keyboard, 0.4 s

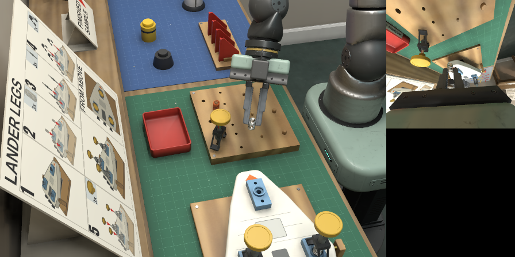R 126 666 664, -12 75 -65, 98 0 -18, 13. Camera 796, 1 72 69, 100 -1 0

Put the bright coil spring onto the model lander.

> d2 r10 s88 e2 x13
